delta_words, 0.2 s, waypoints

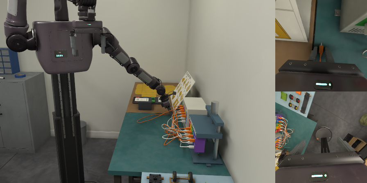R -199 114 935, 0 100 0, -89 0 -45, 110. L 269 690 1665, 41 91 -3, -7 0 -100, 26. Base. Camera 706, 0 29 96, 100 0 0

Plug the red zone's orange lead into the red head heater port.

R right 0 L up 1 near 1 B500500500
